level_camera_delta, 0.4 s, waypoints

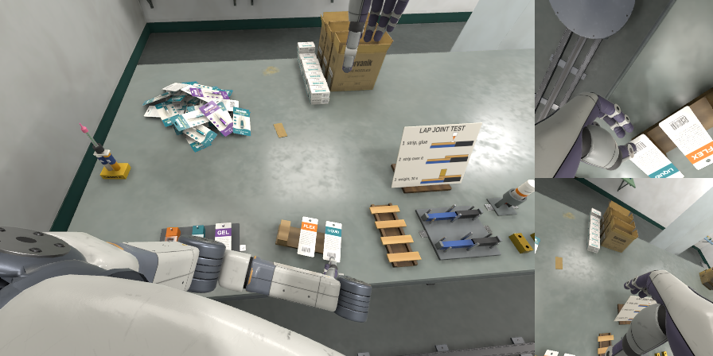R 151 216 441, 0 100 0, 40 0 92, 96, tips 15 -12 123, 21 106 124, 4 106 125, -13 107 122, -28 104 102. L 185 747 246, 19 45 87, 10 -89 44, 14, tips 15 -33 125, 23 -61 126, 6 -61 125, -10 -40 66, -22 -39 59. Base. Camera 798, 0 80 60, 100 0 0

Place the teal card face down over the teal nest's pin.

R500500500 L502501512500500500501i500500500m500499500l500500500
